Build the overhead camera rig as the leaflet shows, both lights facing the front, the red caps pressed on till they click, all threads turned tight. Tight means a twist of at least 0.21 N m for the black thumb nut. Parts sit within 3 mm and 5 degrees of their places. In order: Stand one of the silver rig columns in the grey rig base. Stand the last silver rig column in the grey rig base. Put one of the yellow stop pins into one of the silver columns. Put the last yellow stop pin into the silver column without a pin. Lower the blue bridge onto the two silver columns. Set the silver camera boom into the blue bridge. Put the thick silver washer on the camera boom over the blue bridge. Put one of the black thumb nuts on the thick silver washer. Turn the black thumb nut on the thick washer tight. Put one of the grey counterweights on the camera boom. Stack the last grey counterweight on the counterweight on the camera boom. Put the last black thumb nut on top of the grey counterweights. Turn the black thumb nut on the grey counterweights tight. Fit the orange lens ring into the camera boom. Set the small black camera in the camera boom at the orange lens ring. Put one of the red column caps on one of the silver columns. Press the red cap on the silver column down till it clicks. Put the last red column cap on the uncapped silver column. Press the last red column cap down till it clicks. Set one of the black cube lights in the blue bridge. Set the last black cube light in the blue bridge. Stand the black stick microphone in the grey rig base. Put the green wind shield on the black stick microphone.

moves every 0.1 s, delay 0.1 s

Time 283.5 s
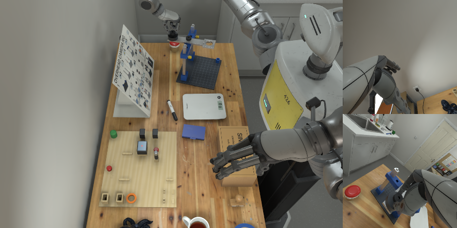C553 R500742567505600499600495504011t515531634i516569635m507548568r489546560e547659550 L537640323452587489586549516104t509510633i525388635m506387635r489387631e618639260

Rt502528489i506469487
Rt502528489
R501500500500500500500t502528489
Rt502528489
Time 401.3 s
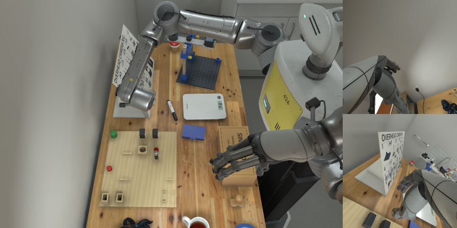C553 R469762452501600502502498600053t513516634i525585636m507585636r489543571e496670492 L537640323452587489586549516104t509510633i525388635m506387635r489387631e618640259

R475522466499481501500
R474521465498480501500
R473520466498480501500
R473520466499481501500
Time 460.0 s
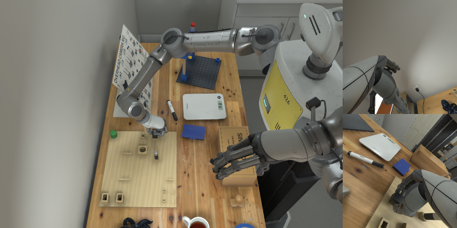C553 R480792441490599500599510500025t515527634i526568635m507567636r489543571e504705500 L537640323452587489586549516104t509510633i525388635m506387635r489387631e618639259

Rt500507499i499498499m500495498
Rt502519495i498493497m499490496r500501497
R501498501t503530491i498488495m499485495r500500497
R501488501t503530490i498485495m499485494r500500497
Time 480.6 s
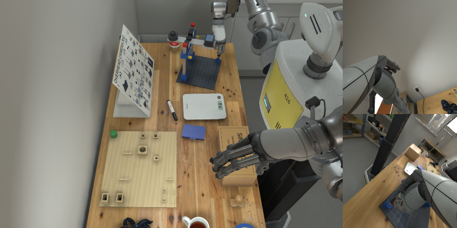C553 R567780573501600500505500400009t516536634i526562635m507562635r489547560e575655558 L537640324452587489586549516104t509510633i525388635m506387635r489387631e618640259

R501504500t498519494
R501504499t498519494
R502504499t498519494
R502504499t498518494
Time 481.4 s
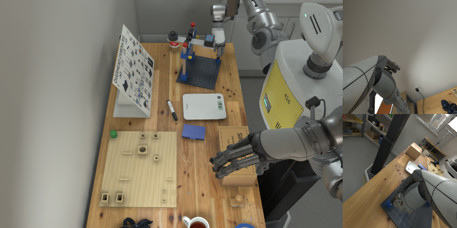C553 R567784573501600500504500400009t516537634i526562635m507562635r489547560e573659559 L537640324452587489586549516104t509510633i525388635m506387635r489387631e618640259

R502504499t498518494e502504501
R501503499t498518494
R502499499t498518494
R501499499t498519494
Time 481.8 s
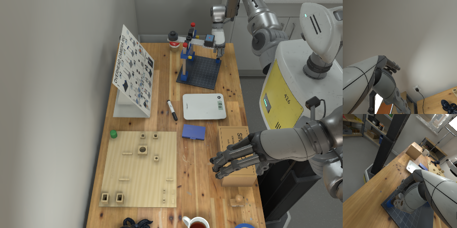C553 R567786573501600500504500400009t516536634i526562635m507561635r489547560e574661559 L537640324452587489586549516104t509510633i525388635m506387635r489387631e618640259

Rt498519494
Rt498519494
Rt498519494
Rt498519494
Rt498518494i498489496
Rt499509497i499495498m500497498
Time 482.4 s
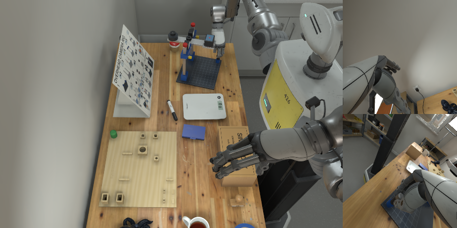C553 R567786573501600500505500400009t516537634i526562635m507562635r489547560e574661559 L537640324452587489586549516104t509510633i525388635m506387635r489387631e618640259

Rt500499500i499500500m500499500
Ri500501500m500501500
Ri500501500
Rt500500499i500501500m500501500
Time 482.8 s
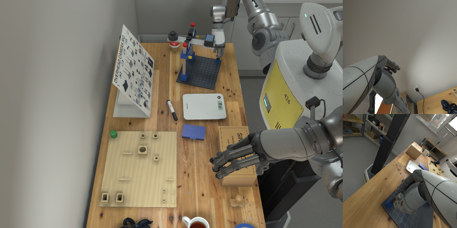C553 R567786573501600500505500400012t516534635i526563636m507563635r489547560e574661559 L537640324452587489586549516104t509510633i525388635m506387635r489387631e618640259

Rt500499500i500502500m500502500
Rt499495500i500506500m500507500r500499501
Rt499492500i500510500m500511500r500498505
Rt498490500i500511500m500512500r500497507
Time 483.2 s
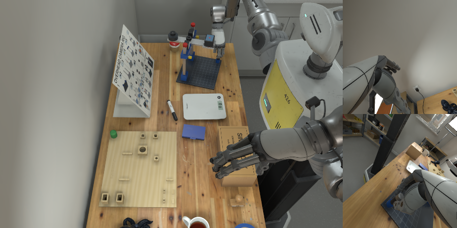C553 R567786573501600500505500400019t515532634i526567636m507567635r489546561e574661559 L537640324452587489586549516104t509510633i525388635m506387635r489387631e618640259

Rt498490500i500511500m500511500r500497507
Rt498490500i500511500m500510500r500499506
Rt498490500i500511500m500510500
Rt499491500i500510500m500510500r500500503
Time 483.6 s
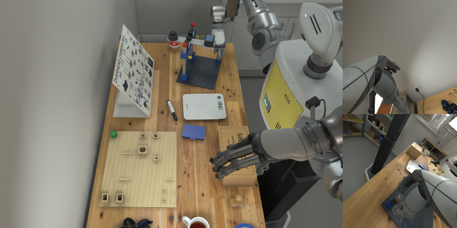C553 R567786573501600500505500400046t513519634i526582636m507581635r489543569e574661559 L537640324452587489586549516104t509510633i525388635m506387635r489387631e618640259

hold
hold
hold
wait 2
R501492500
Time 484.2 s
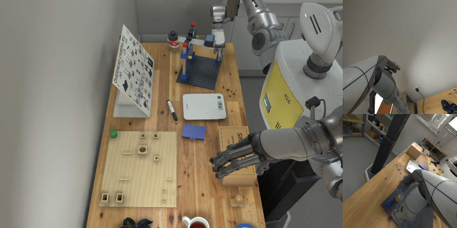C553 R567786573501600500505500400061t512512634i526589636m507590635r489543571e574661559 L537640324452587489586549516104t509510633i525388635m506387635r489387631e618640259

R502481500
R505469499500496500500
R511459498500490500500
R516454495500484500500
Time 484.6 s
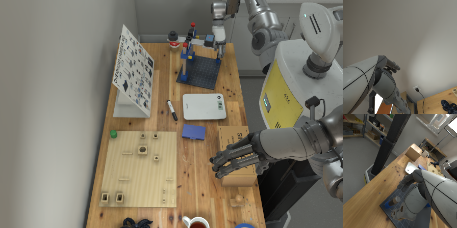C553 R567779573501600500507500400061t512512634i526589636m507590635r489543571e576654558 L537640324452587488586549516104t509510633i525388635m506387635r489387631e618640259

R519451490500479500500
R516455479499476499500e525461486
R510462465499476499500
R503475454499476499500
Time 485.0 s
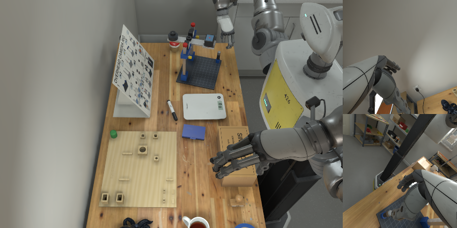C553 R574759569500600502535502406061t512512634i526589636m507590635r489543571e586637553 L537640324452587488586549516104t509510633i525388635m506387635r489387631e618639260

R497486448499476499500
R492495445498476499500
R488501445498476499500
R484504446499475499500
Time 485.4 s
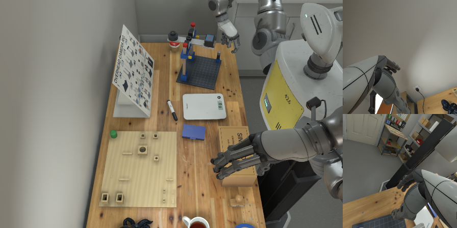C553 R573752548500600502565502424061t512512634i526589636m507590635r489543571e590628549 L537640323452587488586549516104t509510633i525388635m506387635r489387631e618639260

R481506448499476499500
R477506450499476500500
R474506451499476500500
R471506453499476500500
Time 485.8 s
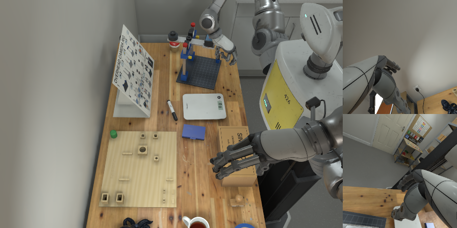C553 R565755526500600502588501452061t512512634i526589636m507590635r489543571e583635552 L537640323452587488586549516104t509510633i525388635m506387635r489387631e618639260

R468506455499476499500
R465505458499476499500
R463505460500476500500e447553498
R461505462500477501500
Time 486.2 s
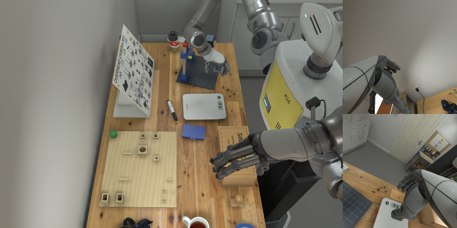C553 R551757507500600501599500487061t512512634i526589636m507590635r489543571e566656557 L537640324452587489586549516104t509510633i525388635m506387635r489387631e618639260

R460504463500477500500
R459504465500476500500
R457504467500476501500
R457504469500476501500
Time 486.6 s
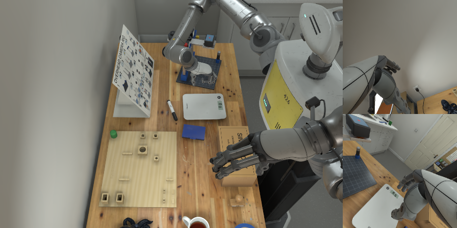C553 R533759491500600500598500522061t512512634i526589636m507590635r489543571e543675549 L537640324452587488586549516104t509510633i525388635m506387635r489387631e618639260

R456504470500476500500
R455504471500476500500e454514459
R454505473500476501500e455497457
R453504475500476501500e458486456
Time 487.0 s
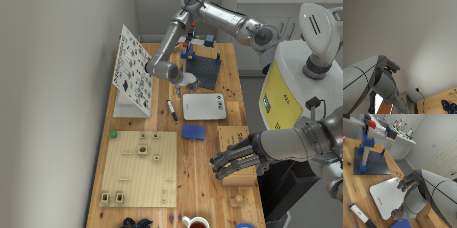C553 R514761478500600500584500554061t512512634i526589636m507590635r489543571e522685534 L537640323452587488586549516104t509510633i525388635m506387635r489387631e618639260

R453504476500476501500e462482455
R452504477500476501500e468487456
R452505478500475501500e474491460
R451506480500475501500e477487460
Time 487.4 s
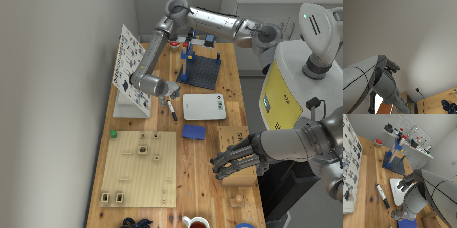C553 R493763467500600500560500580061t512512634i526589636m507590635r489543571e506680515 L537640323452587489586549516104t509510633i525388635m506387635r489387631e618639259

R451506481500476501500e480489460
R450506482499476501500
R450508482499476501500
R450509484499475501500
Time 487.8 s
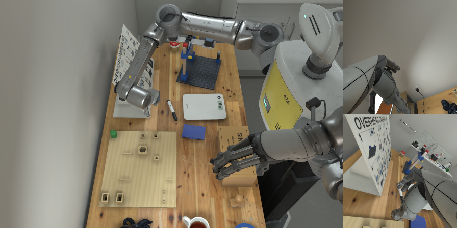C553 R471766458501600500528500596061t512512634i526589636m507590635r489543571e498676499 L537640323452587489586549516104t509510633i525388635m506387635r489387631e618639260

R450510484499475502500
R450513486499475502500
R450515487500475501500
R453520488500475501500
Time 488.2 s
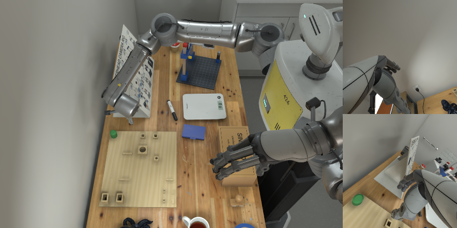C553 R450770450501600500492500600061t512512634i526589636m507590635r489543571e494678486 L537640323452587489586549516104t509510633i525388635m506387635r489387631e618639259

R456527490499475502500
R465529494499478502500
R476526497499483502500
R487518500499489502500
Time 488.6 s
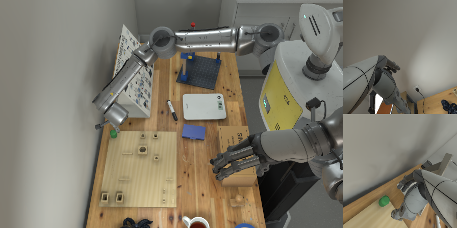C553 R431780444501600500458500591061t512512634i526589636m507590635r489543571e493685475 L537640323452587489586549516104t509510633i525388635m506387635r489387631e618639259

hold
R500502505
hold
hold
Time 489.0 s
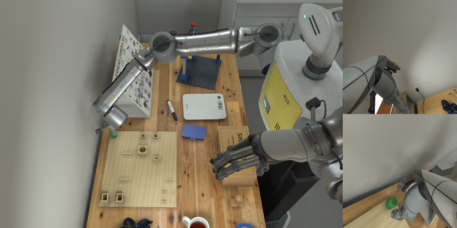C553 R427785443500600500450500586061t512512634i526589636m507590635r489543571e493688473 L537640323452587489586549516104t509510633i525388635m506387635r489387631e618639259

hold
hold
R501500503
R502500504
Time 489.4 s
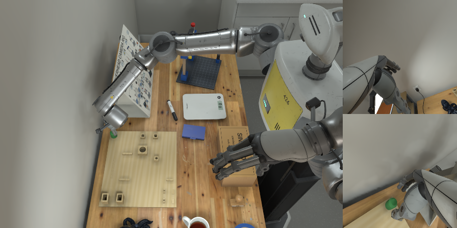C553 R427785443500600500450500587061t512512634i526589636m507590635r489543571e493688474 L537640323452587489586549516104t509510633i525388635m506387635r489387631e618640259

hold
R501499502
hold
Rt500502500
R502504500t501505500i500496500m500496500
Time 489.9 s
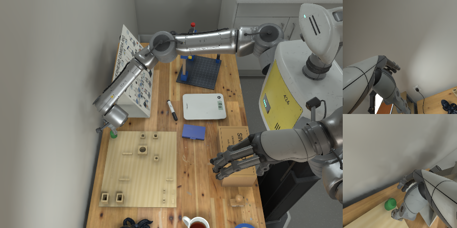C553 R427785444500600500450500587061t512512634i526589636m507590635r489543571e493688474 L537640323452587489586549516104t509510633i525388635m506387635r489387631e618640259

R502510500t501506500i500495500m500495500
R502515500500499500500m500495500
R502515501t501504500i500495500m500495500
R502515501t501504500i500495500m500495500
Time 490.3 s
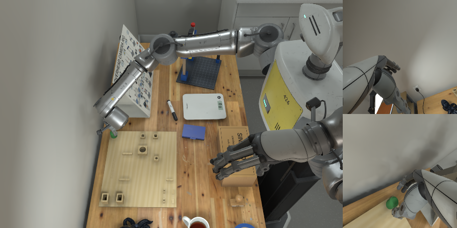C553 R428789444500600500449500586052t513518634i526585636m507585635r489543571e494691473 L537640323452587489586549516104t509510633i525388635m506387635r489387631e618640259

R501513501t501504500i500494500m500495500
R501510501t501504500i500494500m500495500
R501507501t501504500i500494500m500495500
R502505501t501504500i500494500m500495500
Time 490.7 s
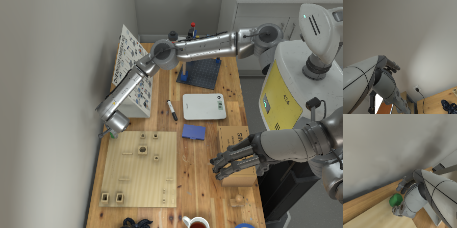C553 R428795444500600500449501586041t514522634i526579636m507579635r489543571e494695471 L537640323452587489586549516104t509510633i525388635m506387635r489387631e618639259

Rt501505500i500494500m500495500
Rt501505500i500494500m500495500
Rt501505500i500494500m500495500
Rt501505500i500494500m500495500
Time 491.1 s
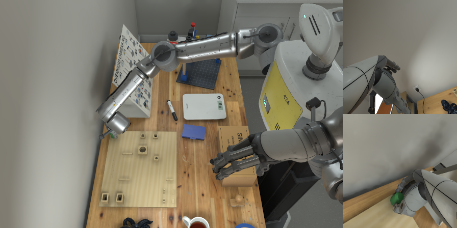C553 R428797444500600500449500586029t515527634i526571636m507573635r489543571e494696470 L537640323452587489586549516104t509510633i525388635m506387635r489387631e618639259

Rt500500499i500499499m500495500
Rt500503499i499497499m500499500
Rt501511497i499494498m500498498r500501498
Rt502518496i499492498m500496497r500500497
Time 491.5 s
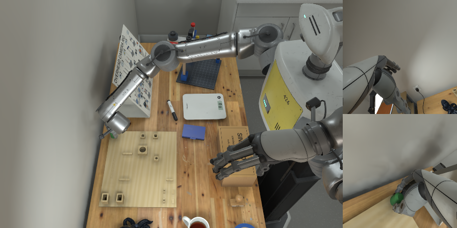C553 R428797444500600500449500586026t515527634i526569636m507569636r489543571e494696470 L537640323452587489586549516104t509510633i525388635m506387635r489387631e618640259

Rt501515497r500500497
Rt501513497r500500497
Rt501513497i498492498r500500497
Rt501513497m500495499r500500497
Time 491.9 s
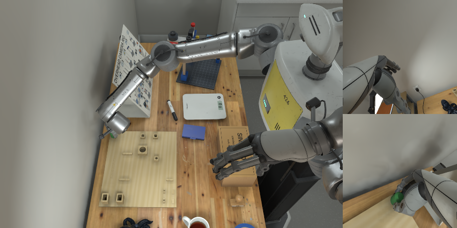C553 R428797444500600500449500586024t515530634i527569636m507570635r489543568e494696470 L537640323452587489586549516104t509510633i525388635m506387635r489387631e618640259

R501498501t501514497i498491498r500501497
Rt501514496m500494498r500501497
Rt501514496r500501497
Rt501514496i498491497r500501497
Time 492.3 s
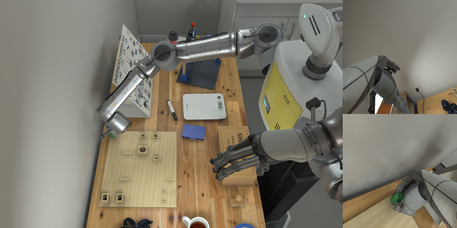C553 R428796444500600500449500586024t515530634i526569636m507570635r489544564e494696470 L537640323452587489586549516104t509510633i525388635m506387635r489387631e618640259

R501499501t501515496
R501496501t501515496i498490497r500501498
R502486501t501516496m500494498r500501499
R506475503501502500500t501516496r500501499
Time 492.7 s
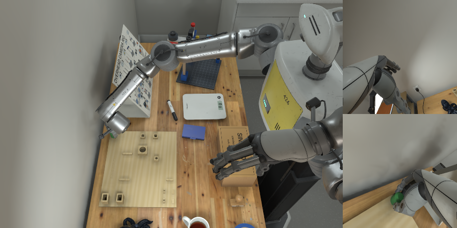C553 R428796443500600500449500586023t515529634i526569636m507569635r489545561e494696470 L537640323452587489586549516104t509510633i525388635m506387635r489387631e618640259

R519469507500511500500t501517496m500493498
R531469511500520500500t501517495m499493497
R540473514500524499500t501517495
R544478517500524499500t501517495i498489497
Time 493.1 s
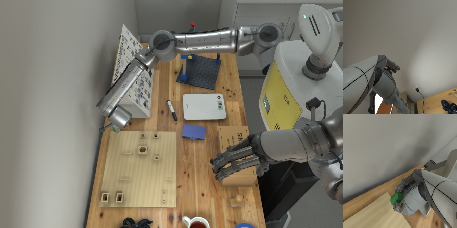C553 R435784446499600500463500593023t515530634i526569636m507569635r489546560e493687477 L537640323452587489586549516104t509510633i525388635m506387635r489387631e618640259

R546482518500524499500t501517496
R547483519500525498500t501517496
R547484520500525498500t501517496
R547485521500525498500t501518495
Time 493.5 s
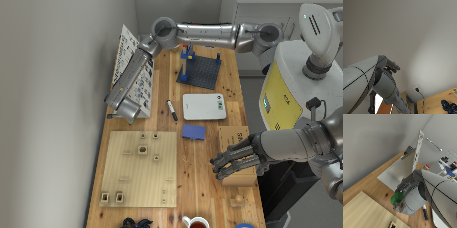C553 R454776453498600500497500600023t515530634i526568636m506569635r489546560e495681488 L537640323452587489586549516104t509510633i525388635m506387635r489387631e618640259

R548486521500525498500t501518495
R548487521500525498500t501517495
R547488522500525498500t501517495
R547488523500525498500t501517495
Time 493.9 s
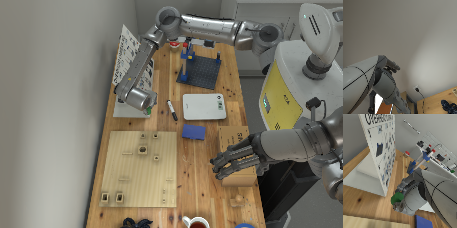C553 R473770461499600500532501595023t515530634i526568636m506569635r489546560e499679502 L537640323452587489586549516104t509510633i525388635m506387635r489387631e618640259

R547488524500525498500t500517495
R547489524500525499500t500517495
R546490525500525499500t500517495
R546491526500525498500t500517495e527491537
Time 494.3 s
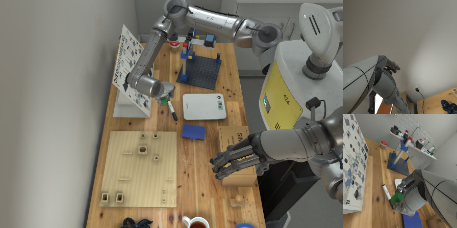C553 R492765471499600500564501577023t515530634i526568636m506569635r489546560e508677517 L537640323452587489586549516104t509510633i525388635m506387635r489387631e618640259

R546491526500525498500t500517495
R546491527500525499500t500517495
R545491528499525499500t500517495m501494498
R545492529499525499500t500517495
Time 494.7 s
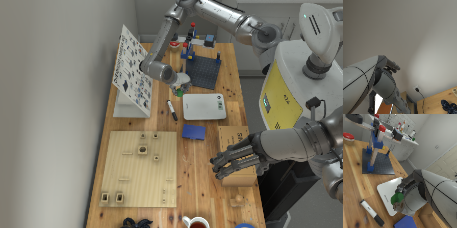C553 R511761482499600501587501550023t515530634i526568636m506569635r489546560e521673533 L537640323452587489586549516104t509510633i525388635m506387635r489387631e618640259

R544493530499524499500t500517495
R544493530500525499500t500517495
R543494531500525499500t500517495
R542495532499525499500t500517495
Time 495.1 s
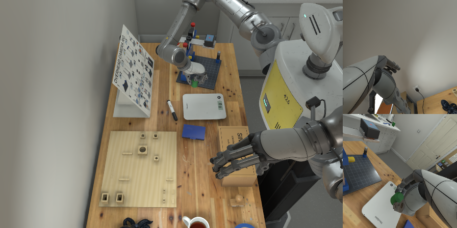C553 R529758495499600500599501516023t515530634i526568636m507569635r489546560e541666548 L537640324452587489586549516104t509510633i525388635m506387635r489387631e618640259

R541495534499525499500t500517495
R540495535500524499500t500517495
R539496535500524499500t500517495
R537497536500524500500t500517495
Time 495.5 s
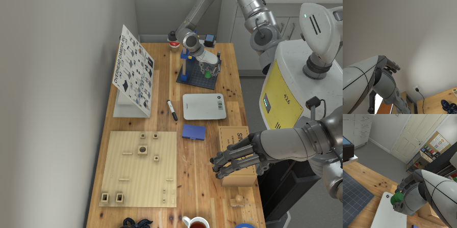C553 R546756509500600500598500480023t515530634i526568636m507569635r489546560e566653556 L537640324452587489586549516104t509510633i525388635m506387635r489387631e618640259

R535498538500524500500t500517495
R534499540500524500500t500517495e542473494
R532500542500524500500t500517495e535478493
R530501543500524500500t500517495
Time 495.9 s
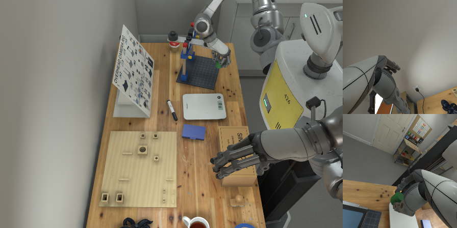C553 R561756525500600500584500447023t515530634i526568636m507569635r489546560e585640554 L537640324452587489586549516104t509510633i525388635m506387635r489387631e618640259

R527502545500524500500t500517495
R523503546500524500500t500517496
R519506548501524500500t500517496
R513508549501524501500t500517495
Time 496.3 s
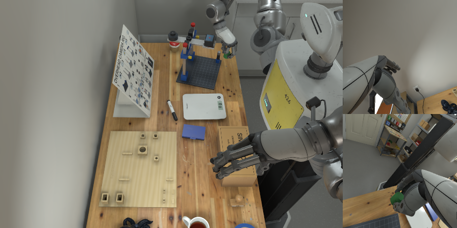C553 R572757544501600499560499420023t515530634i526568636m507569635r489546560e593634552 L537640324452587489586549516104t509510633i525388635m506387635r489387631e617640259

R505510549501523501500t500517495
R497513546501523500500t500517495e478518508
R486520539501523500500t500517495e469524509
R479525529501522500500t500517495e469528509
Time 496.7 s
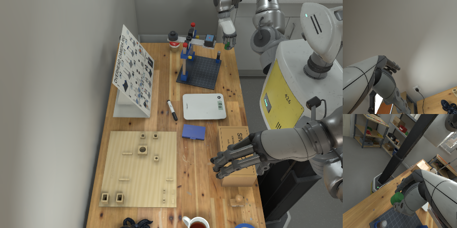C553 R575761565500600499528499404023t515530634i526568636m507569635r489546560e589639554 L537640324452587489586549516104t509510633i525388635m506387635r489387631e618640259

R482526514501515501500t500517495
R491521502501508501500t500517495
R497511497t500517495
R500503497501501500500t500517495
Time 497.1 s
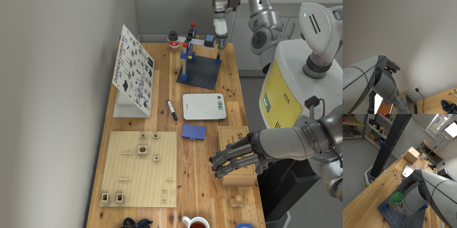C553 R568772574500600499505499400023t515530634i526568636m507569635r489546560e579650557 L536640324452587489586549516104t509510633i525388635m506387635r489387631e617640259

Rt500517495
Rt500517496
Rt500517496
Rt500517495
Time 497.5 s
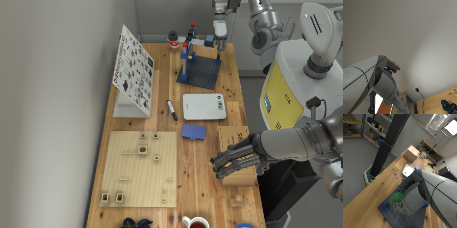C553 R567773574500600500504500400023t515530634i526568636m507569635r489546560e578650557 L537640324452587489586549516104t509510633i525388635m506387635r489387631e618640259

R501499497t500517495
R501499496t500517495
Rt500517495
Rt500517495
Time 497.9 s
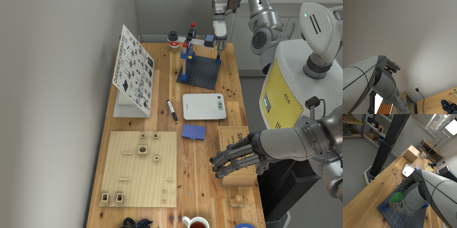C553 R567773573500600500504500400023t515530634i526568636m507569635r489546560e578650557 L537640324452587489586549516104t509510633i525388635m506387635r489387631e618640259

Rt500517495
Rt500517495
R501500499t500517495
R500502500t500517495
R500504500t500517496
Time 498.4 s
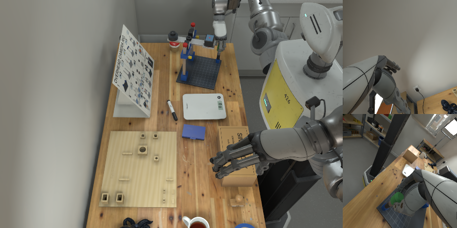C553 R567773573500600500504499400023t515530634i526568636m507569635r489546560e578650557 L537640324452587489586549516104t509510633i525388635m506387635r489387631e618640259

R501504499t500517496
R501504499t500517496
R501504499t500517495
R501504499t500517495
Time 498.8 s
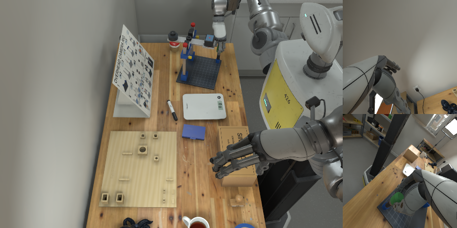C553 R567775573500600499504499400023t515529634i526568636m507569635r489546560e577652558 L537640324452587489586549516104t509510633i525388635m506387635r489387631e618640259

R501504499t500517495
R501504500t500517495
R502504500t500517495
R502505499t500517495
